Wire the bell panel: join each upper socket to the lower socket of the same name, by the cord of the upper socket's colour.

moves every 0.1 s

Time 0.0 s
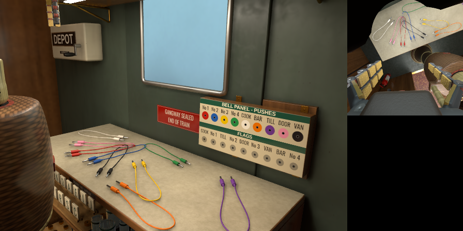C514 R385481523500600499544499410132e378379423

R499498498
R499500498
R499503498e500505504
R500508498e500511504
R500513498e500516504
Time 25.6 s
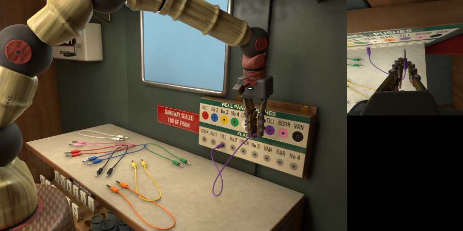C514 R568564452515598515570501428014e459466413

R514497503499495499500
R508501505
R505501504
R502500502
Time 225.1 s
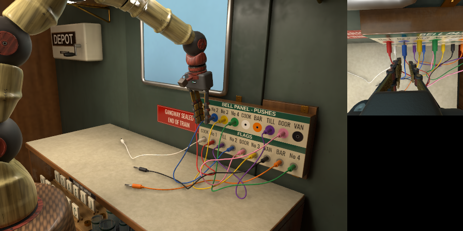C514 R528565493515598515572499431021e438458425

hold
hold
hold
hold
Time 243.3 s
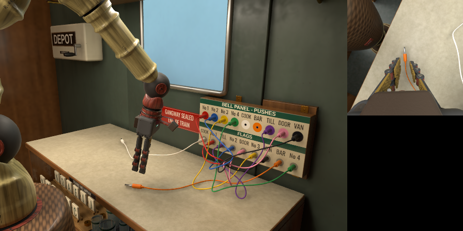C514 R473598458480598505524500597028e424456413

R497507499
R498503498500500500500
Re509497507
R500499499
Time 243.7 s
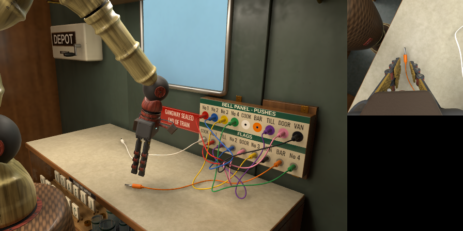C514 R472599458480598505524500597028e425456414

hold
hold
hold
hold
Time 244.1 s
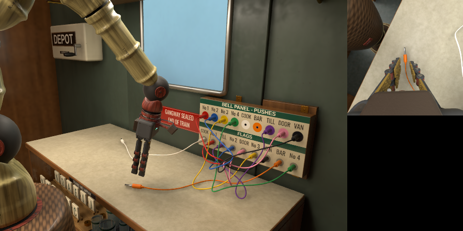C514 R472599458480598505524500597028e426456414

hold
hold
R501498498
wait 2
R499499499
hold
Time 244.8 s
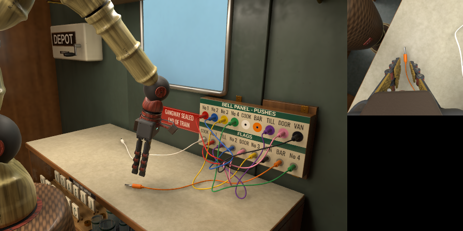C514 R473599458480598505524500597028e426456414

hold
R498501499500499500500
R497505499
R496514500500499500500
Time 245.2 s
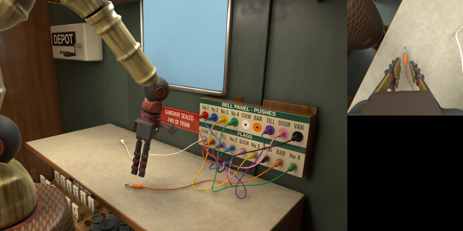C514 R472600458480598504523500597028e426456415

R497521500500499500500
R498526500
R499525499
R499521498501500499500
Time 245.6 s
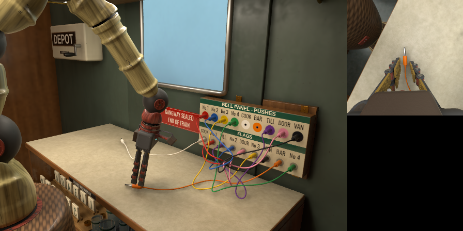C514 R472610459479598504522501598028e431460419

R499516498
R499509498
R499504499
R499503499500500500472
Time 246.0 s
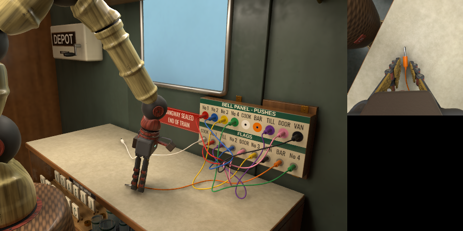C514 R471614458480598504522500598028e433462420

hold
hold
Re509501504
hold
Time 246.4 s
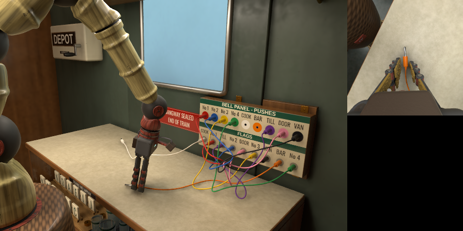C514 R471614458480598503522501597025e434462421

hold
hold
hold
hold
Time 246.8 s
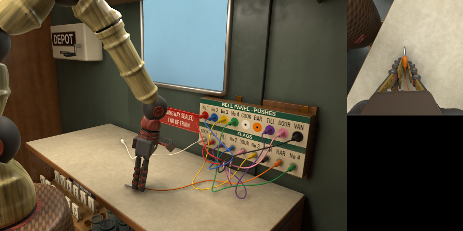C514 R471615458480598503522501597014e434462421

hold
hold
hold
R500494500
R501484499500501500500
